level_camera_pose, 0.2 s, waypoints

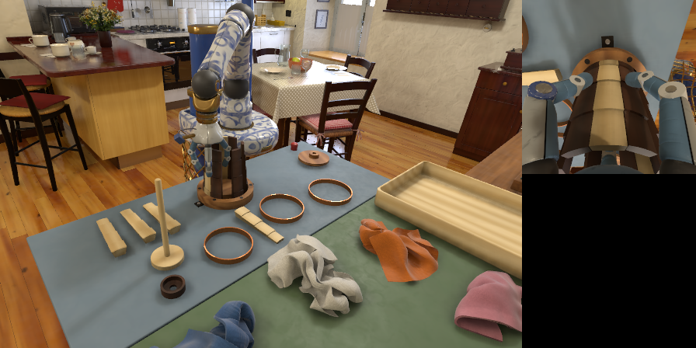R -139 479 889, 0 100 0, -15 0 99, 65, tips 0 -32 147, 28 16 147, -49 28 147. Base. Camera 598, 2 49 87, 100 -4 0
R465620472500600500485500599065t500500500i500500500m500500500 B500500500

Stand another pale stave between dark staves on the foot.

R465617472500600500485500599065m499501500
